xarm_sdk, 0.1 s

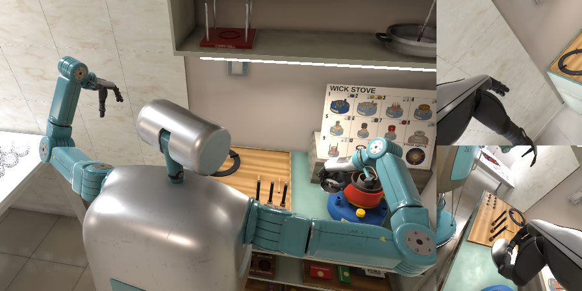R 404 -390 209, 1 1 -100, 32 95 1, 4, tips 18 33 106, 18 59 108, 6 45 63. L 432 449 357, 0 0 -100, -100 0 0, 96, tips 15 12 123, 21 -106 124, 4 -106 125. Base. Camera -368 -271 940, 74 26 -62, 32 -95 -2
right.set_servo_cartesian([403.9, -389.7, 208.8, 179.4, 0.2, 161.3])
right.set_gripper_position(34)
right.move_thumb(18.2, 32.9, 106.2)
right.move_index(18.3, 58.9, 107.9)
right.move_middle(6.3, 44.7, 62.5)
left.set_servo_cartesian([431.9, 449.0, 356.6, 180.0, -0.1, -90.0])
left.set_gripper_position(850)
left.move_thumb(15.2, 11.9, 123.1)
left.move_index(21.2, -105.6, 124.3)
left.move_middle(4.1, -106.2, 125.3)
base.move(0.0, 0.0, 0.0)

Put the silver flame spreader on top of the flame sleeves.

right.set_servo_cartesian([430.5, -436.1, 216.8, 179.8, 0.0, 155.8])
right.set_gripper_position(0)
right.move_thumb(18.6, 36.7, 104.1)
right.move_index(19.3, 53.3, 105.4)
right.move_middle(6.3, 44.7, 62.4)
left.set_servo_cartesian([431.7, 448.9, 356.9, 180.0, 0.0, -90.0])
base.move(-0.1, -0.2, 0.0)
